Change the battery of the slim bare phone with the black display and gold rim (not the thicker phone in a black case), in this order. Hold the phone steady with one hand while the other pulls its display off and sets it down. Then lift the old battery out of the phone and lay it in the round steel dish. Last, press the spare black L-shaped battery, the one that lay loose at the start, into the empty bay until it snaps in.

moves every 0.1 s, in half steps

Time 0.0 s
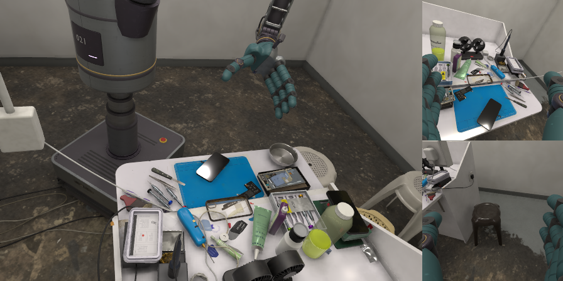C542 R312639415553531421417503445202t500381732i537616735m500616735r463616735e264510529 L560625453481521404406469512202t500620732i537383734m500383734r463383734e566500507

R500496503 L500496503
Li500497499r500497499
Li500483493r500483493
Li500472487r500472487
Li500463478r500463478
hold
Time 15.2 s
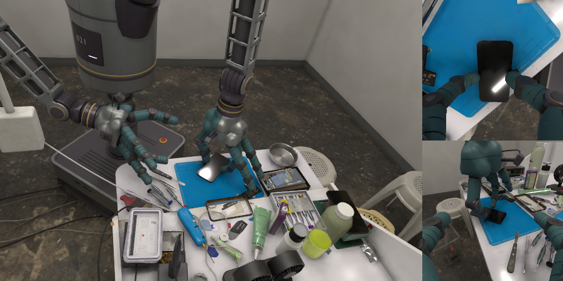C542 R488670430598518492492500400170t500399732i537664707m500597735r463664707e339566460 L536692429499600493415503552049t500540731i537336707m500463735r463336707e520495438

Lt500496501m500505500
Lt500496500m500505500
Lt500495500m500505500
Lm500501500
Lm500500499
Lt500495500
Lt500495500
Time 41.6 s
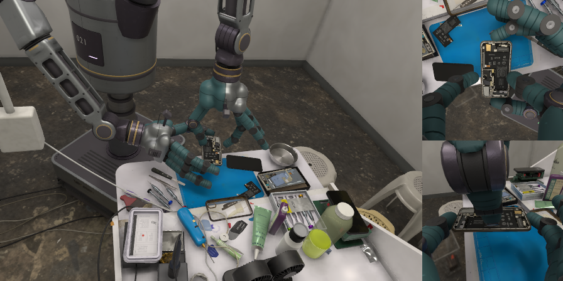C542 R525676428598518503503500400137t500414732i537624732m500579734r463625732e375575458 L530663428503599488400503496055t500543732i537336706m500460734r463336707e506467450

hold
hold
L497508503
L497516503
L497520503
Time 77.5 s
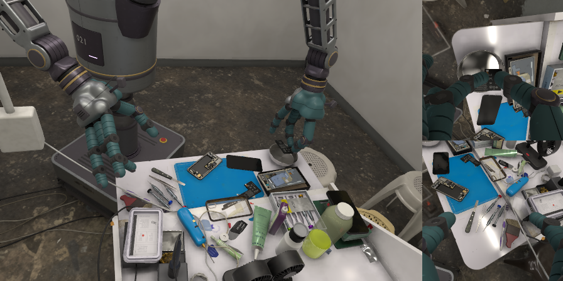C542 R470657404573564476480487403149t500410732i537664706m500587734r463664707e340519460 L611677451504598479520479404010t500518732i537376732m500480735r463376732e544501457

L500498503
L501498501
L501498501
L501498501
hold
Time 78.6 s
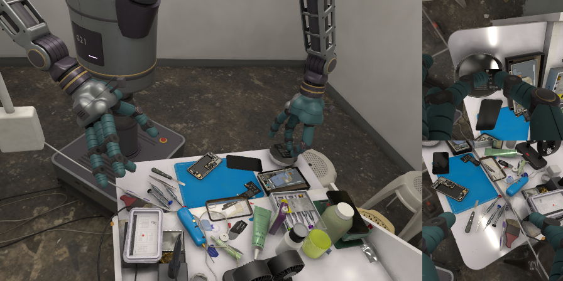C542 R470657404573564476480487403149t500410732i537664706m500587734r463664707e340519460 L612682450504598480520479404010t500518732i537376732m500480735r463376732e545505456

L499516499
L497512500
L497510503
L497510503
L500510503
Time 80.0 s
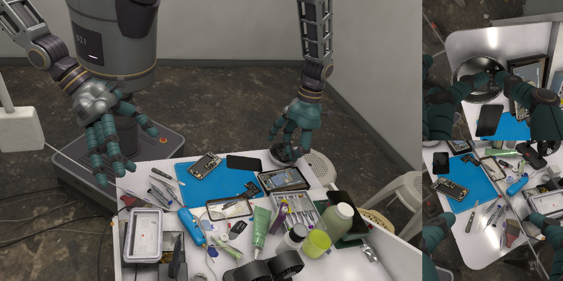C542 R470657404573564476480487403149t500410732i537664706m500587734r463664707e340519460 L612687449504598479520479404010t500519732i537376732m500481734r463376732e547509456

L498494504
L497494506
L497496506
L497500506
L498504504
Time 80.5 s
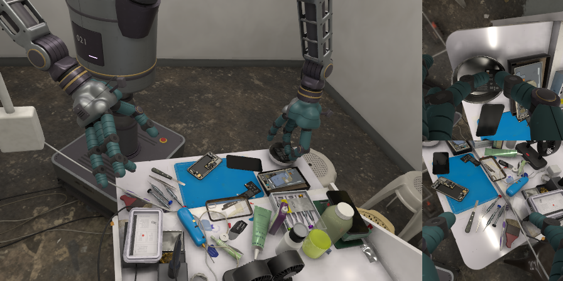C542 R470657404573564476480487403149t500410732i537664706m500587734r463664707e340519460 L611687450505598479520479404010t500519732i537376732m500481734r463376732e547509456

L500506503
L500508503
hold
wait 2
L497502503t500493497i500496498m500508497r500496498
L497498503t500499498i500481490m500502499r500481490
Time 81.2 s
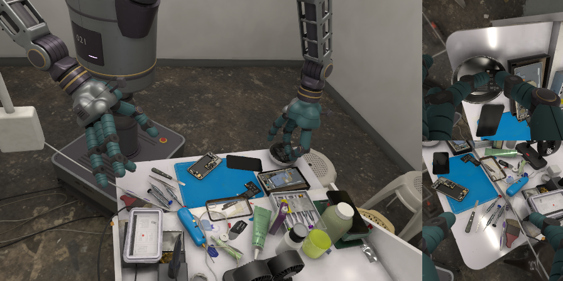C542 R470657404573564476480487403149t500410732i537664706m500587734r463664707e340519460 L612687450505598479520479404010t500520732i537375732m500481734r463375732e547509457

L497496503t500506499i500469481m500496500r500472484
L497492503t500508500i500472482m500493501r500477486
L499484501t500509500i500480485m500492501r500479485
L500474503t500505501i500488491m500496501r500485488
L500464503504500502500t500502500i500492494
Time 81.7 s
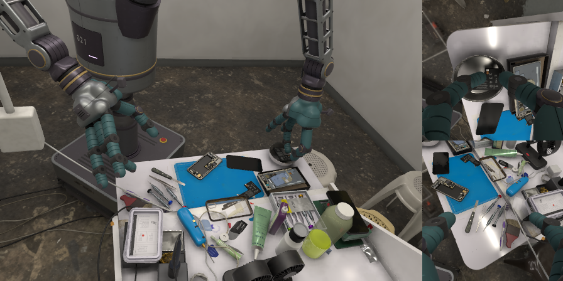C542 R470657404573564476480487403149t500410732i537664706m500587734r463664707e340519460 L611685450505598480520479404025t500528732i537339709m500474735r463339710e546507457

L499454499511500503500
L495448486515500505500r500496497
L491452479517500503500
L493470484513500502500r500497497
hold
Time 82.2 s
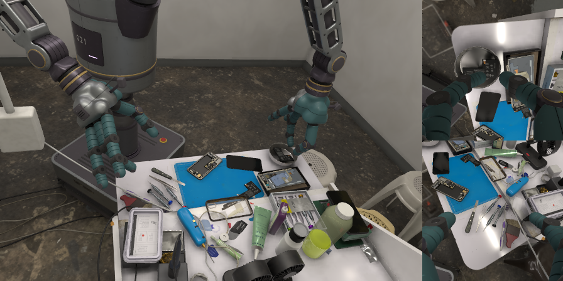C542 R470657404573564476480487403149t500410732i537664706m500587734r463664707e340519460 L610675447502599489521489403025t500528732i537336707m500474735r463336707e536502448

hold
L500498503
R498496504
hold
L497494503
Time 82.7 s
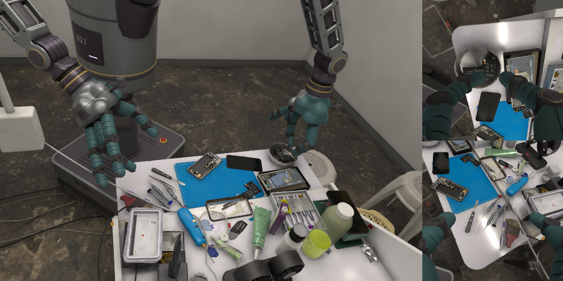C542 R470657404573564476480487403149t500410732i537664706m500587734r463664707e340519460 L610674447502600491521491403025t500528732i537336707m500475735r463335706e536503448

L497494503
hold
hold
hold
L471494475504490502500t500505500m500495500
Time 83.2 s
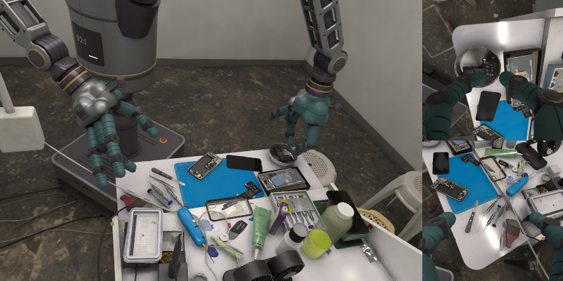C542 R470657404573564476480487403149t500410732i537664706m500587734r463664707e340519460 L610674447502600491521491403025t500528732i537336707m500474735r463335706e536502448

L442492448507478502500t500508500m500492500
L422494427508474500500
L424498435507476502500
R500496506 L424504434504478502500
R500496506499500501500 L427504437504478502500
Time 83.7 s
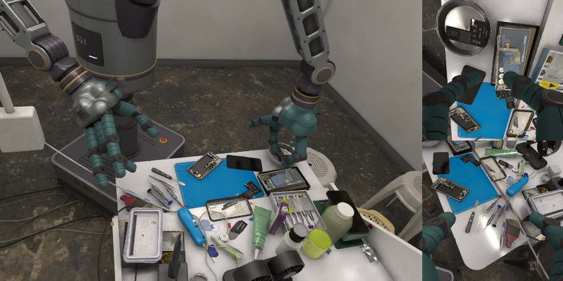C542 R470657404573564476480487403149t500410732i537664706m500587734r463664707e340519460 L591674430502600496543496410041t500536732i537336707m500467735r463335706e520501435

L424504434503478500500
L427504437501478501500
L431508442501480501500
L440512449501484501500
L454522458501488501500
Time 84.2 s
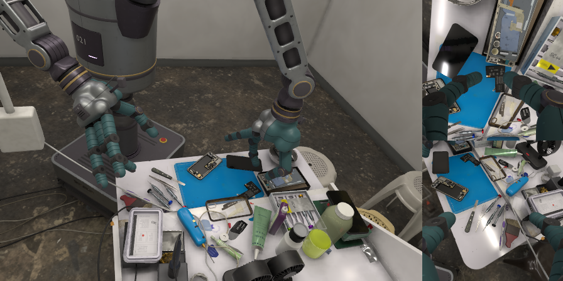C542 R470657404573564476480487403149t500410732i537664706m500587734r463664707e341518460 L574677414501600499559498419041t500536732i537336707m500467735r463335706e504502425

L468532469
L482540481500498500500
L488540487e499544484
L492526494e499530490
Le502516496
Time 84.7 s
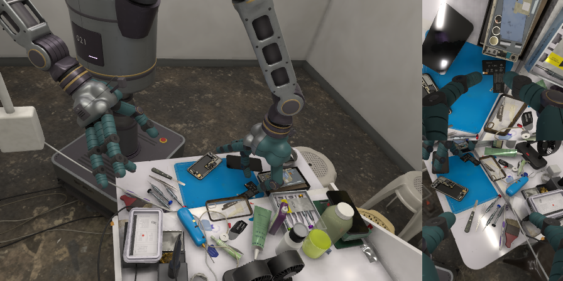C542 R470657404573565476480487403149t500410732i537664706m500587734r463664707e341518460 L570687410501600500560499420041t500536732i537336707m500467735r463335706e501511421

L500494503497500500500
hold
L500498503t500497500m500503500
L500508503499500501500t500496499i500501501m500507498r500502502
L500518503498500504500t500498500i500500499m500502500r500501500
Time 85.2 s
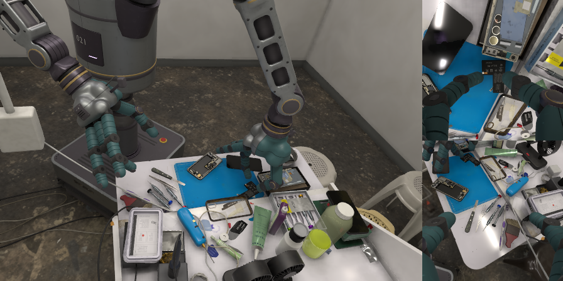C542 R470657404573565476480487403149t500410732i537664706m500587734r463664707e341518460 L569687410501600499560498420036t500534732i537336707m500469735r463336706e502511421

R498496504 L500522503t500495499i500501501m500507498r500503502
L500520503t500500501i500498498m500498501r500499499
L499514501499500501500i500495495
L498508504i500497497
Lt500501500i500496496m500499500
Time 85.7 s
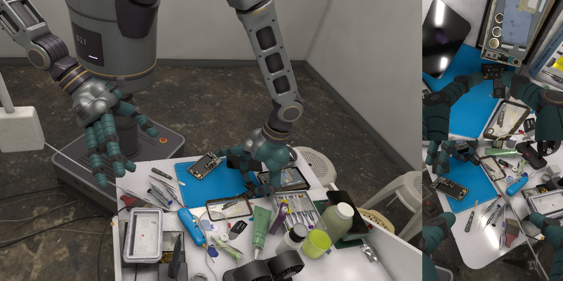C542 R470657404573565476480487403149t500410732i537664706m500587734r463664707e340519460 L570693410498600498561500420035t500533732i537339710m500470735r463336706e505516421

hold
L499496501
hold
hold
L500496503
hold
L500496503
hold
L500496503
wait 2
L500498503499500499500
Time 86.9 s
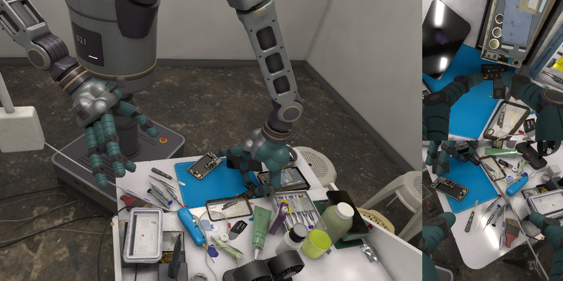C542 R470657404573565476480487403149t500410732i537664706m500587734r463664707e340519460 L570693410498600498560500420035t500533732i537339710m500470734r463336706e505516421

L498500504497500497500
hold
hold
hold
hold
Lt500494500i500497497m500505500
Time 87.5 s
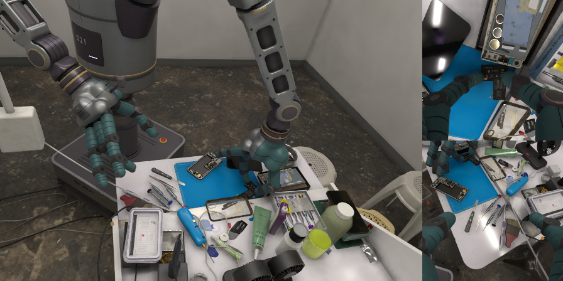C542 R470657404573565476480487403149t500410732i537664706m500587734r463664707e340519460 L570694410500600497560498420035t500533732i537339710m500470734r463336706e506515422

hold
hold
Lt500494500m500506500
R501498504 Lt500494500m500505500
Lt500499499m500502499
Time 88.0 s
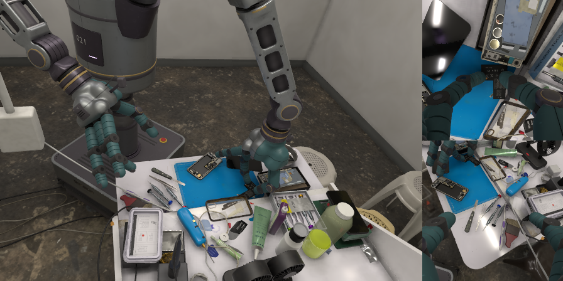C542 R470657404573565476480487403149t500410732i537664706m500587734r463664707e340519460 L570693410500600497561498420026t500528733i537341711m500473736r463336706e506515422

Lt500496498i500497497m500506497r500503503
Lt500494497i500503502m500510496r500510508
Li500508506r500510508
R500496506 Li500509507r500510508
Li500506504r500510507
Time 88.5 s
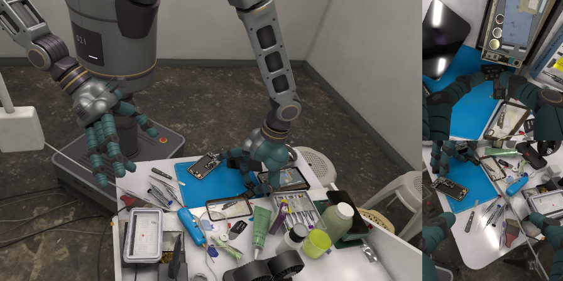C542 R470657404573565476480487403149t500410732i537664706m500587734r463664707e340519460 L570693410500600497560498420026t500528732i537355722m500473735r463347716e506515422

Li500503502r500510507
Lr500511507
Li500498499r500511507
L499496501r500511506
L499494501r500511506
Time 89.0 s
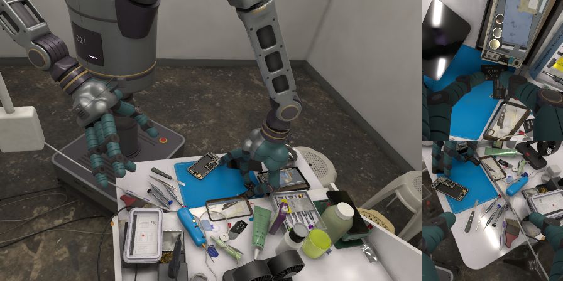C542 R470657404573565476480487403149t500410732i537664706m500587734r463664707e340519460 L570693410500600497560498420026t500528732i537358725m500473735r463364726e506515422

L499492501r500511506
L500490503r500510505
L498490504
L498490507
L497488511
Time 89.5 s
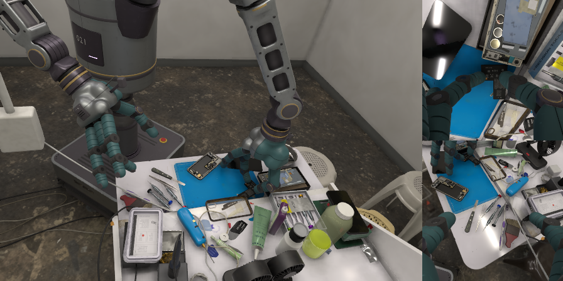C542 R470657404573565476480487403149t500410732i537664706m500587734r463664707e340519460 L570692410500600497560498420026t500528732i537358724m500473735r463375732e505514422

L494486517500506500500
L488484525499514501500
L479482531499522501500
L472474535500526500500
L458470532501530501500
